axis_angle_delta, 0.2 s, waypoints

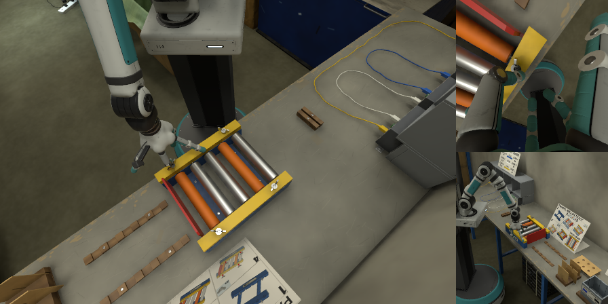R 476 -7 110, 1 0 -100, -93 -37 -1, 45, tips 0 -32 147, 113 -37 129, 18 24 147, -17 24 147, -111 -36 131. Camera 758 256 721, -43 -10 -90, -9 99 -7

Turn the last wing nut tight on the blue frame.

position: 1.1 1.9 -0.1; rotation: 0.08 0.64 0.77 0.4; gripper: 4.3; thumb: 0.0 0.3 -0.2; index: -0.1 0.0 0.0; middle: 0.0 0.0 0.0; ring: 0.0 0.0 0.0; little: -0.2 -0.1 -0.2
